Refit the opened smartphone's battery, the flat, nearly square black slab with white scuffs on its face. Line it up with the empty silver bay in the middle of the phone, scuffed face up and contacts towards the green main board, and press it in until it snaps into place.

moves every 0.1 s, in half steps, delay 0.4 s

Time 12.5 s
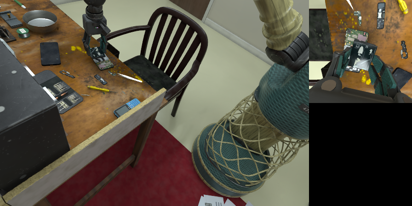C549 R461639427500600499415500448058e560517412

R500510498
hold
hold
hold
hold
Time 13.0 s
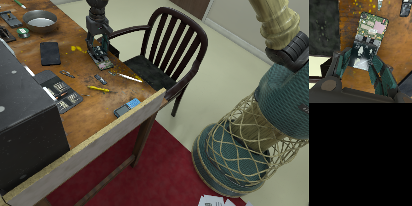C549 R462647436500600500417500444058e557521420

R499502496
R501500494
hold
hold
hold
R496514490500496500500
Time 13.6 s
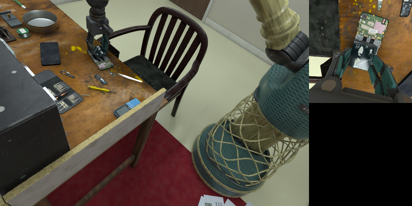C549 R462647436500600500417500444058e557521420

R495524483500494500500
R496522487
R499514494
hold
hold
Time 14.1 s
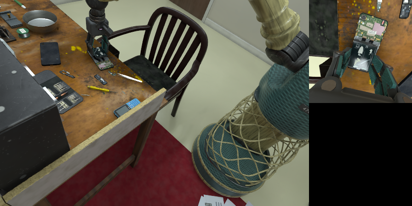C549 R462648435500600500418500442058e557521419

hold
hold
hold
hold
R500502500
hold
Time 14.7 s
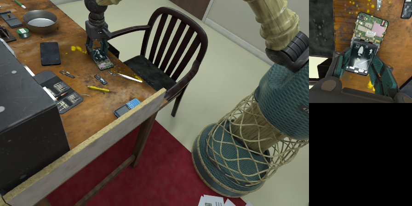C549 R461650434500600500419500442058e556523419

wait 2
R500500498500500500510
R500502498500500500507
R500502498
hold
R500498498
R500490498
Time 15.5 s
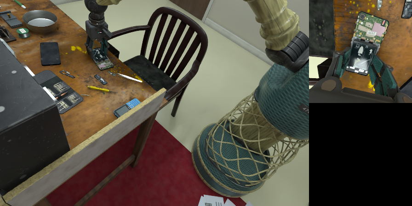C549 R461650434500600500419500442058e556523419

R500488498
R500494498
hold
hold
hold
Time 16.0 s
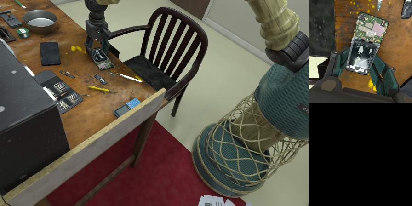C549 R461649434500600500419500442065e557522419

R508500487500500500460
R514502477
R511506482
R503510491
R498512498
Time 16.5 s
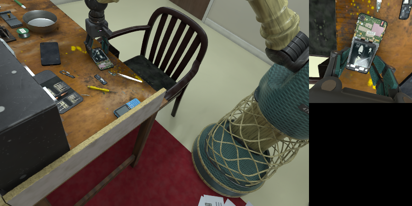C549 R461648434500600500419500442065e557522419

R498512498
R500508498
R502508498
hold
R500506498
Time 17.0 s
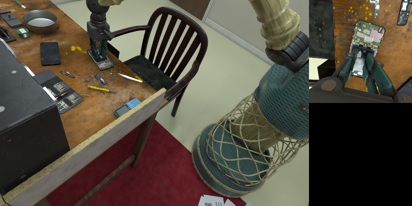C549 R463650431500600500419500442025e557521418

R500500498
R500494500e508486501
hold
hold
hold
hold
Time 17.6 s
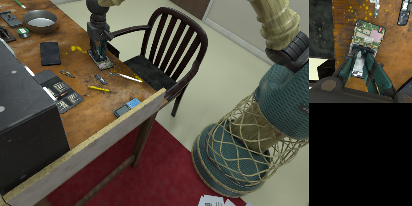C549 R463650431500600500419500442025e557521418

hold
R499484496500500500540
R499466496500500500540
R500444498502500500540
R500428498502500500540
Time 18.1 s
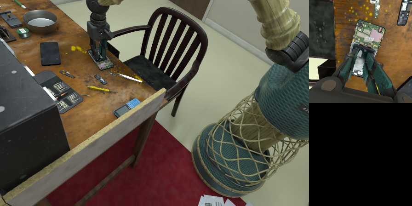C549 R463649431500600500419500442025e558521417

R499422496500500500523
R500428498e533458503
R498446498e526468500
R497464496
R500484498
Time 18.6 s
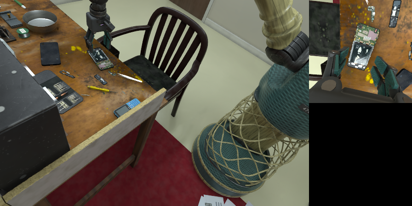C549 R463637431500600500419500442079e562515417

hold
hold
hold
hold
hold
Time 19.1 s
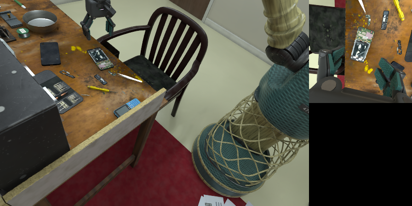C549 R463624431500600500419500442090e566509417

hold
hold
hold
hold
hold
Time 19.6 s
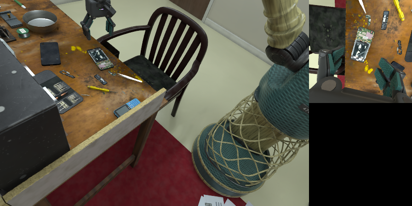C549 R464624431500600500419500442090e566509417

hold
hold
hold
hold
hold
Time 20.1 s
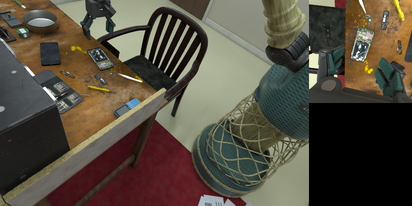C549 R463624431500600500419500442090e566509417

done
